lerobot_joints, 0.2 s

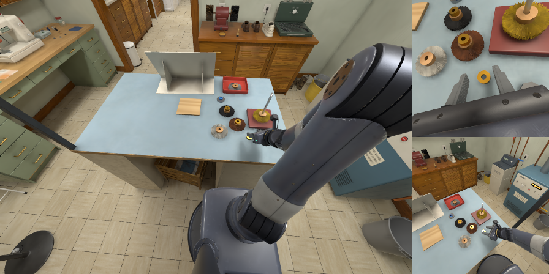R joints 27 26 124 95 33 44, 447 -65 905, 65 27 -71, 38 -93 -1, 48. Torso joints 478. Base. Head 4 56. Camera 11 158 1492, 56 4 -83, 7 -100 0
{"j1.pos": 27.4, "j2.pos": 26.4, "j3.pos": 124.4, "j4.pos": 95.0, "j5.pos": 32.8, "j6.pos": 44.4, "grip.pos": 43, "t1.pos": 478.2, "forward.pos": 0.0, "left.pos": 0.0, "turn_left.pos": 0.0, "pan.pos": 3.9, "tilt.pos": 56.0}

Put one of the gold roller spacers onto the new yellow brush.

{"j1.pos": 26.8, "j2.pos": 29.0, "j3.pos": 124.2, "j4.pos": 99.1, "j5.pos": 32.8, "j6.pos": 40.1, "grip.pos": 39, "t1.pos": 478.1, "forward.pos": 0.1, "left.pos": 0.0, "turn_left.pos": 0.0, "pan.pos": 3.8, "tilt.pos": 55.9}
